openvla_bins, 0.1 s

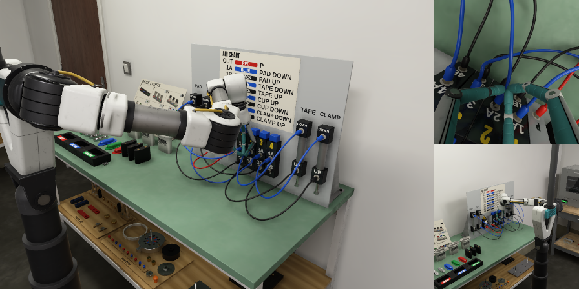R 108 35 1291, 14 84 53, -73 -27 63, 1, tips 0 -9 199, 8 3 200, 3 2 197. Base. Camera 668, 1 -92 -38

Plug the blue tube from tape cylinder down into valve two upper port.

129 127 130 128 128 128 79 128 125 131 132 130 133 123 131 132 128 128 128
